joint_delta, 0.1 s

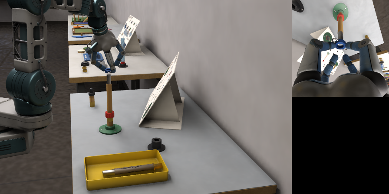R joints 45 -79 -2 108 -2 50 -46, 516 120 292, 31 23 -92, 10 96 28, 37, tips 0 -33 157, 33 0 156, 0 23 153, -23 0 153. Torso joints 546. Base. Camera 106 -1155 642, 38 86 -35, 91 -40 1

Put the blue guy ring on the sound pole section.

R500500501501500498500485t500506498i489500496m500500500r500500500
